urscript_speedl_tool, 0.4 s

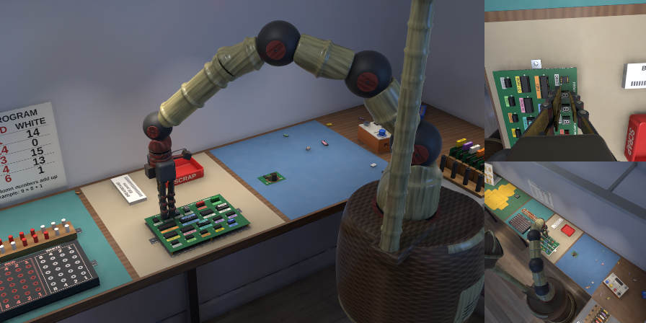R -242 944 1394, 0 100 0, -52 0 86, 18. Base. Camera 990, -1 49 87, 100 1 0

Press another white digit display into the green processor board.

speedl(in_tool([0.002, 0.002, 0.000, 0.00, 0.00, 0.00]), a=5)
rq_move(255)
set_base([0.000, 0.000, 0.000])
